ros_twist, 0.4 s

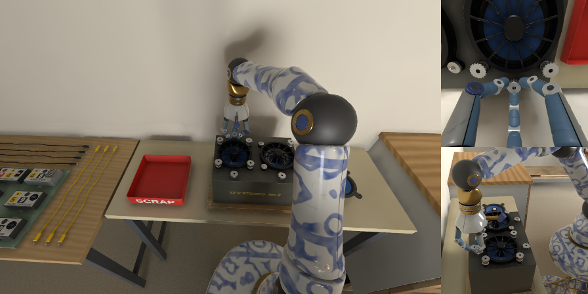R 570 129 207, 0 0 -100, 50 86 0, 19, tips 0 -18 146, 15 8 146, -15 8 145. Base. Camera 20 155 711, 69 4 -73, 5 -100 0

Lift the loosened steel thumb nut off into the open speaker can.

twist: {linear: {x: 0.001, y: 0.001, z: -0.031}, angular: {x: 0.00, y: 0.00, z: 0.00}}
gripper: {position: 0.004}
thumb: {thumb_x: 0.000, thumb_y: 0.000, thumb_z: 0.000}
index: {index_x: 0.000, index_y: 0.000, index_z: 0.000}
middle: {middle_x: 0.000, middle_y: 0.000, middle_z: 0.000}
cmd_vel: {linear: {x: 0.000, y: 0.000}, angular: {z: 0.000}}
